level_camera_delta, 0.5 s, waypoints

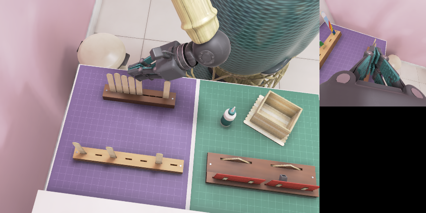R -37 734 427, -76 65 9, 12 0 99, 1. Camera 899, 3 91 41, 100 -3 0

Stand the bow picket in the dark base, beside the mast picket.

R500519500500500500499
